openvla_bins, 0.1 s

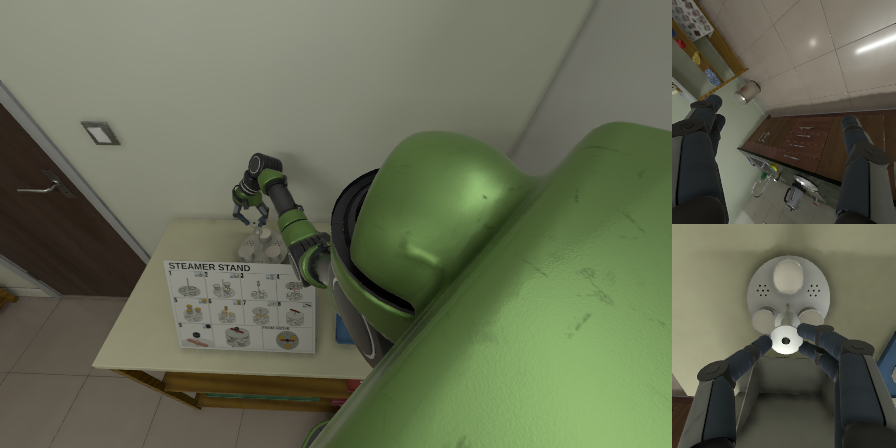R -285 -9 992, -5 68 73, 100 -3 9, 27, tips 0 -22 146, 12 22 146, -12 23 147. L -722 712 309, -58 55 60, 66 75 -5, 126, tips 0 75 145, 12 -74 147, -12 -74 147. Base. Head -60 49. Camera 932, 0 -66 -75

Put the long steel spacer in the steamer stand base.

128 135 136 128 128 128 25 128 128 128 128 128 128 128 128 128 128 128 128 128 128 128 255 128 128 128 128 128 128 128 128 128 128 128 128 128 128
